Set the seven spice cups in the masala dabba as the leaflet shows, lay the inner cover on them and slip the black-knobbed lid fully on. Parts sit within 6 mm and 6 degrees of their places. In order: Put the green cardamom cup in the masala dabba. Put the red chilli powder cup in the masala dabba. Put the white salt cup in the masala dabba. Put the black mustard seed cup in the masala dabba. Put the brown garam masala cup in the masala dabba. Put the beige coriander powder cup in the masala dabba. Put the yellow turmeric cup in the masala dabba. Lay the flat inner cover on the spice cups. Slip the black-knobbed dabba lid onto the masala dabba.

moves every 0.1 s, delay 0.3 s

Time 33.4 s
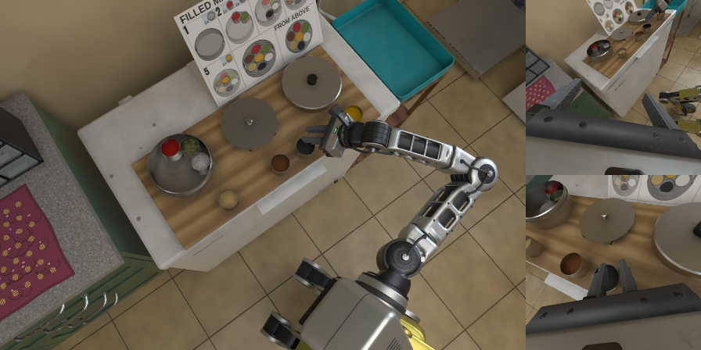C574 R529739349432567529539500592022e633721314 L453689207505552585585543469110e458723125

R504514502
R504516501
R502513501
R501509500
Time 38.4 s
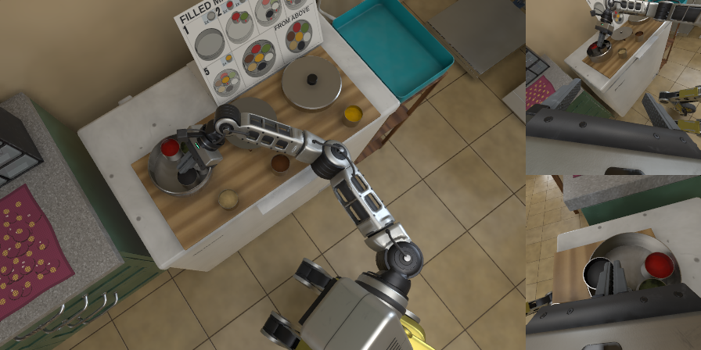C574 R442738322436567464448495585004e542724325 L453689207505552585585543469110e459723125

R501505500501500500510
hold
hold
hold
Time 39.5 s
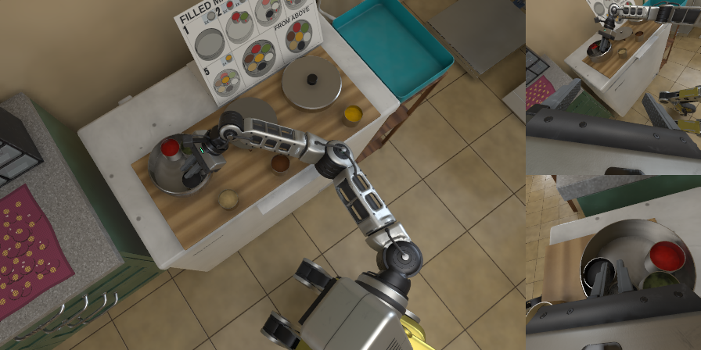C574 R443744322435567465449495586014e546728327 L453689207505552585585543469110e459723125

R548495500499513500500
R551500500499512500500
R551501500498512501500
R551502500498512500500
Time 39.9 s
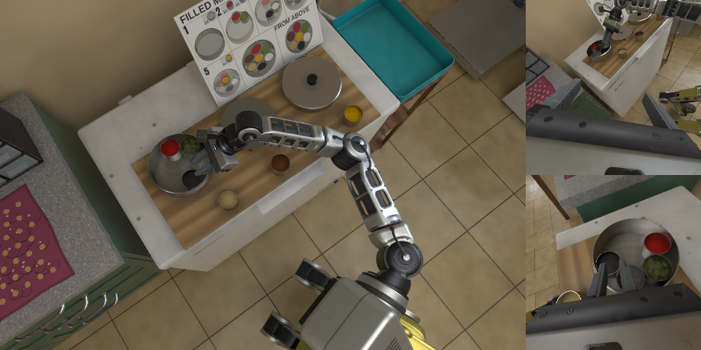C574 R454735323430567475463496593022e559726332 L453689207505552585585543469110e459723125

R551503501499511500500
R551504501499511500500
R551505501498512500500
R547505501498511500500
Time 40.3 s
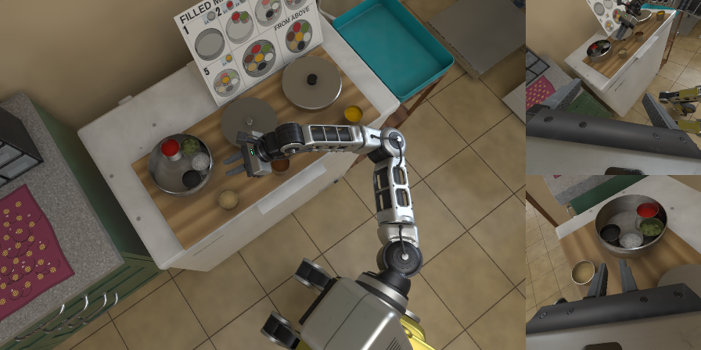C574 R476735323426566487481497598022e583727335 L453689207505552585585543469110e459723125

R541505501499509499500
R529504500499506499500
R517503500499504500500
R508502501500502500500
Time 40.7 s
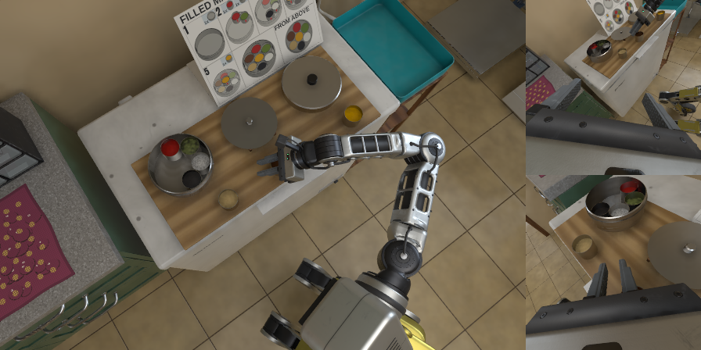C574 R498737323424565499498499600022e607725330 L453689207505552585585543469110e459723125

R504501501
R502500500
hold
hold
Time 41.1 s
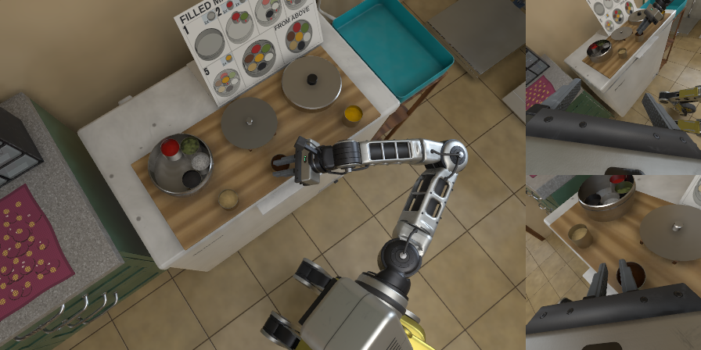C574 R506738323424565504505500600022e617723326 L453689207505552585585543469110e459723125

hold
R502507500
R504514501
R503515501
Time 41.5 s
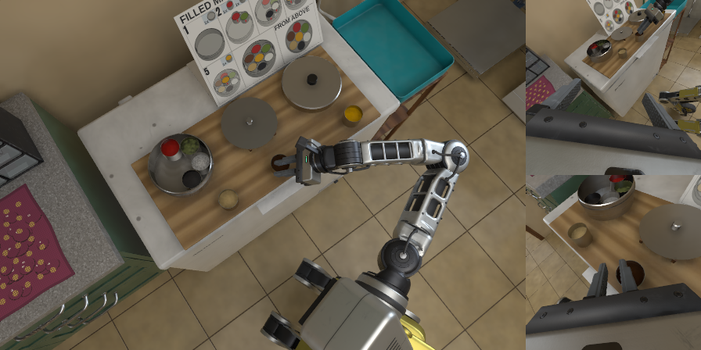C574 R507739323425566504505500600022e618723325 L453689207505552585585543469110e459723125

R502513500
R501509500
R500505500
hold
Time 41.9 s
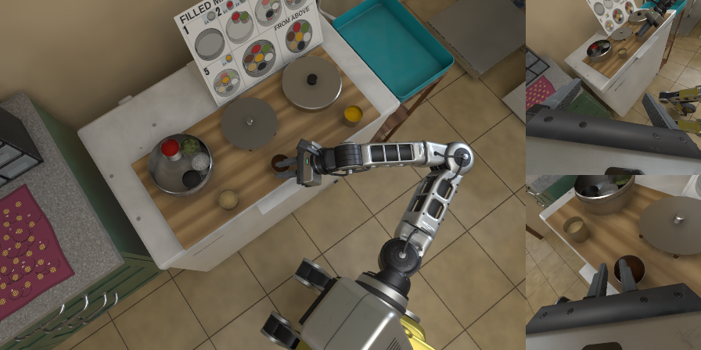C574 R508744323425566504505500600022e620722324 L453689207505552585585543469110e459723125

hold
R500500500500500500478
hold
hold
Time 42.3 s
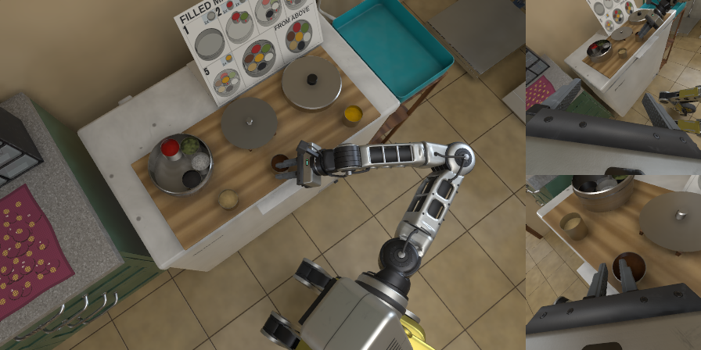C574 R508746323425566504505500600022e621722324 L453689207505552585585543469110e459723125

hold
hold
hold
R500491500
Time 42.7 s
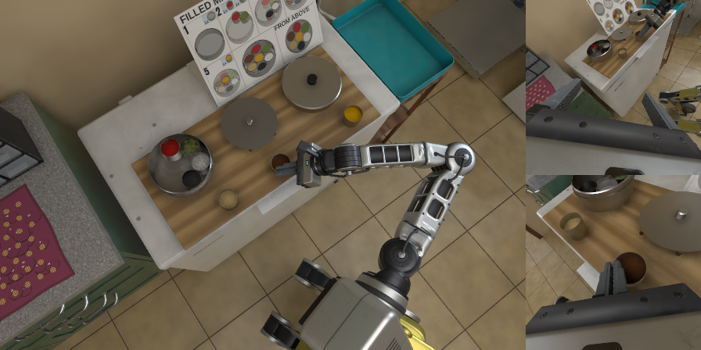C574 R508746323425566504505500600003e621722324 L453689207505552585585543469110e459723125

R498480499500499500500
R492467499500498500500
R483460499500497500500
R469465499500497500500
R456476499500497500500
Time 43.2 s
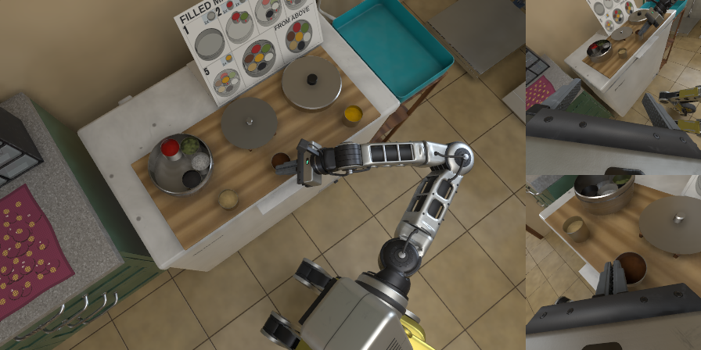C574 R508743323425566504505500600003e620722324 L453689207504552585585543469110e459723125

R449488498500497500500
R447496498
R446500498500498501500
R446500499500497501500e454490500 Le501500500
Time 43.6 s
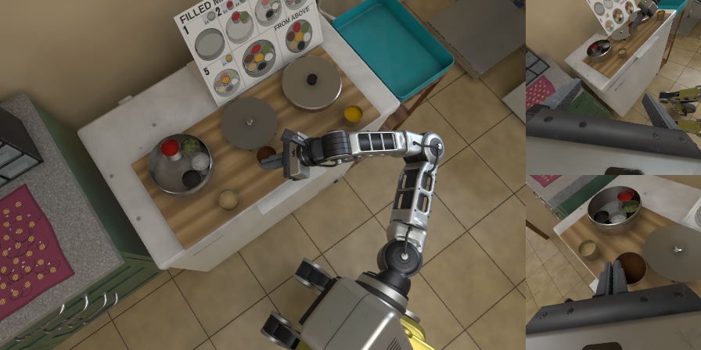C574 R496727323425566500500500600003e600725333 L453689207504552585585543469110e459723125

R447500499
R447499499501498501500
R446502499
R446501499501498501500
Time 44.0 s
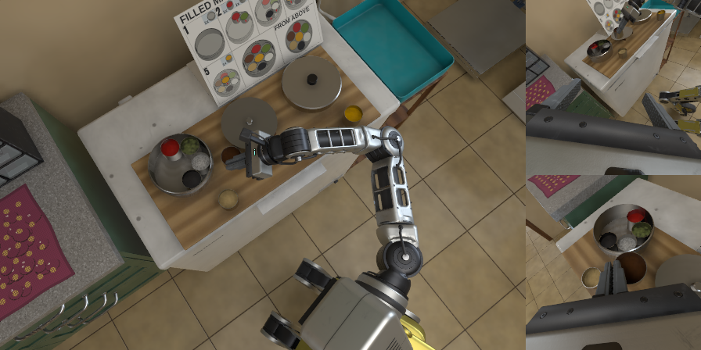C574 R472727322425566496495501600003e576724335 L453689207504552585585543469110e459723125

R447500499501497501500
R447500500
R450502500500498501500
R456504500
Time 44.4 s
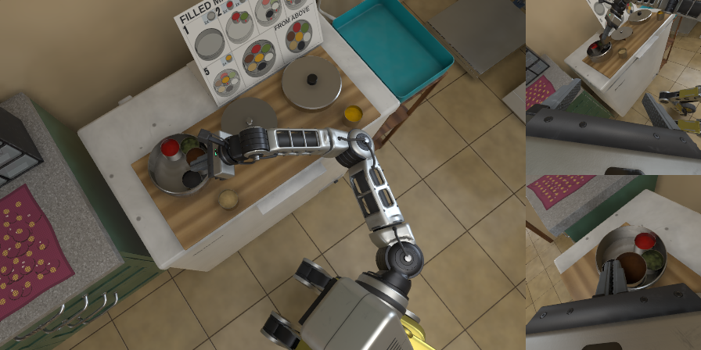C574 R449726321425566494492500600003e555722331 L453689207504552585585543469110e459723125

R471507501
R486508501501500501500
R496507502
R499504502
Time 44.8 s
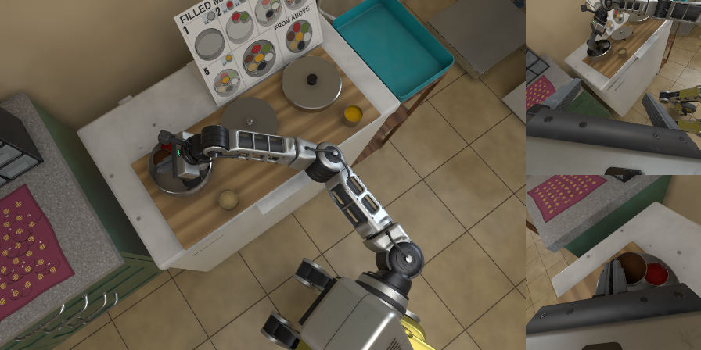C574 R428727320425566491488501599003e535719320 L453689207504552585585543469110e459723125

R500502501500500500500
hold
hold
hold
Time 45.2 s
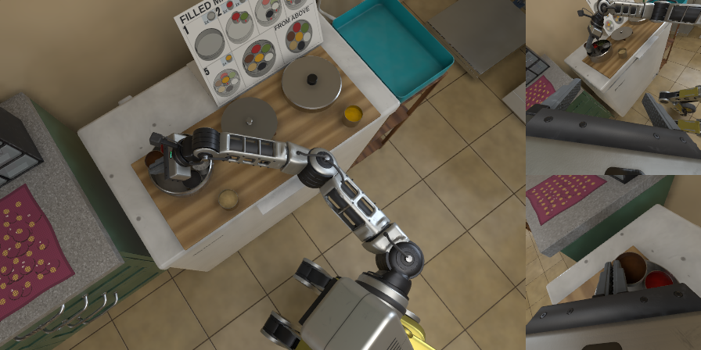C574 R424730321425566491488500599003e533719318 L453689207504552585585543469110e459723125

R500507502498500500500
R500515503495500499500
R499524503
R498527500
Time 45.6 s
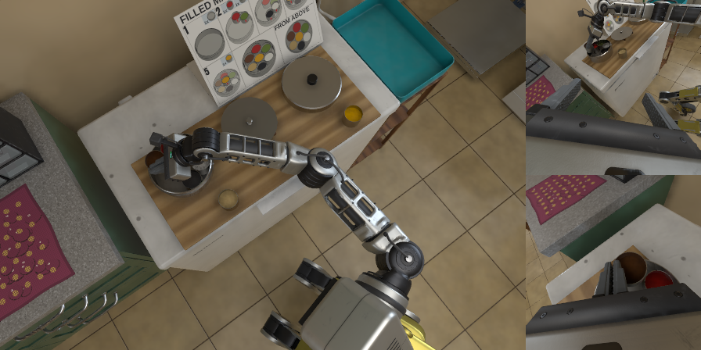C574 R424730321425566491488500599003e533719318 L453689207505552585585543469110e459723125

R498524501
R499517501
R499509501
R499505500500500500511
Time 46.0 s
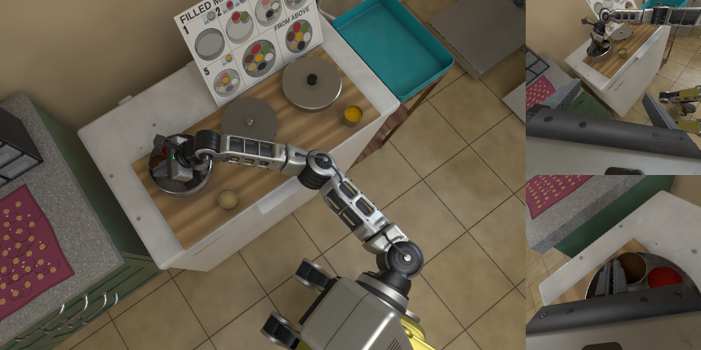C574 R424741321426566488488504599003e533724318 L453689207505552585585543469110e459723125

R500502500
hold
hold
hold
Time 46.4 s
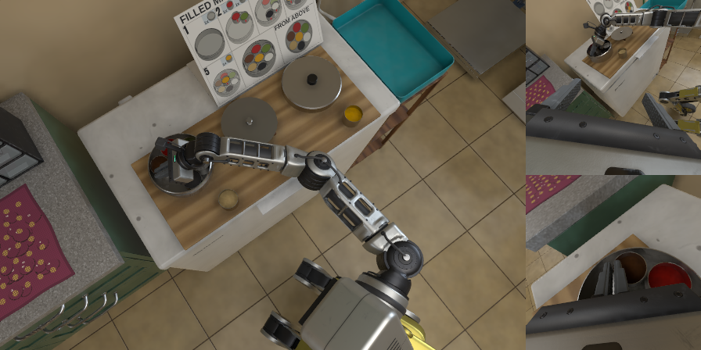C574 R423744322426566488488504599005e533727319 L453689207505552585585543469110e459723125

hold
R500492500500501500500
R502484500500503500500
R513478497501506500500
R527478495501509500508
R539485492501509500500
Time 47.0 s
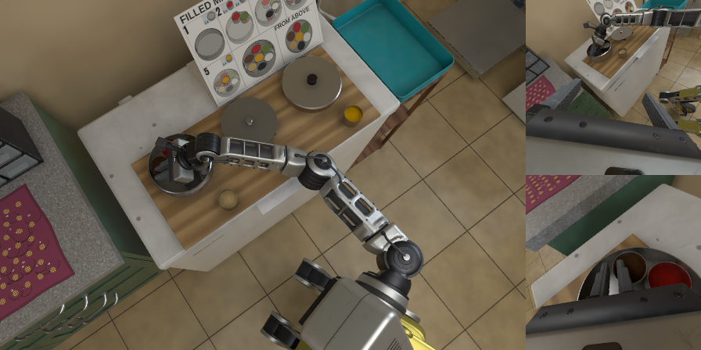C574 R423743322426566488489504599014e533726319 L453689207505552585585543469110e459723125

R545496490501509500500
R548502489501509500500
R548504489501508500500
R548505489501508499500
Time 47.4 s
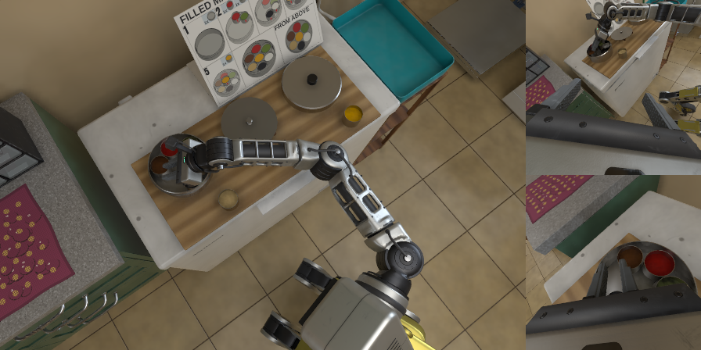C574 R431735320424565497498503600022e543723325 L453689207505552585585543469110e459723125

R548506489501508499500
R543506490500507499500
R537506491500505499500e527499506
R525505494500504499500e519498502
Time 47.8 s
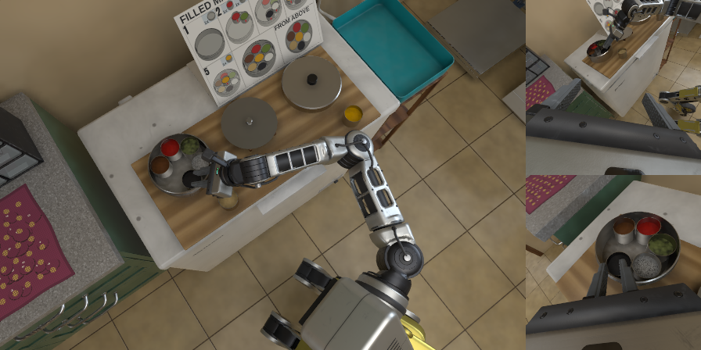C574 R454736315425565509513501599022e560724333 L453689207505552585585543469110e459723125

R515503497e510498501
R507501498500501499500
R504500499
hold
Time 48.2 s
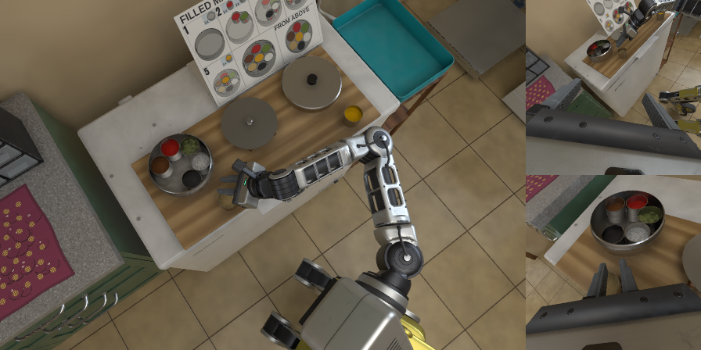C574 R470738311426565516522500598022e571724335 L454689207505552585585543469110e458723126

R500501500500500500500
hold
hold
R502507500
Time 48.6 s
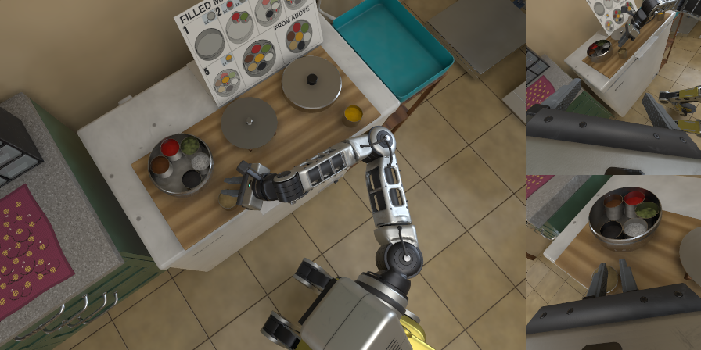C574 R472738311426566517523500597022e573724335 L453689207505552585585543469110e458723126

R503514501
R503516501
R501513500
R500509500
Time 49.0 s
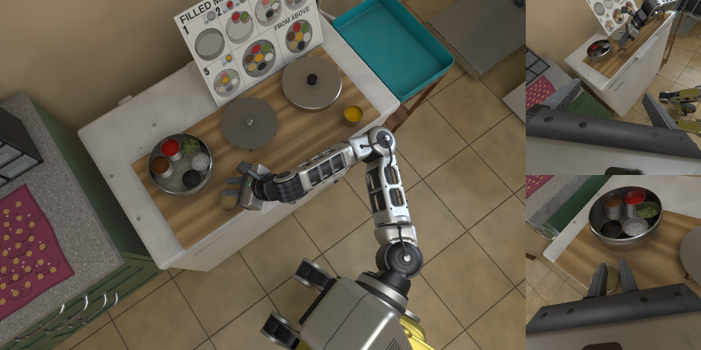C574 R473740311426566517523500597022e573725335 L453689207505552585585543469110e458723126

R500505500
hold
hold
R500500500500500500478
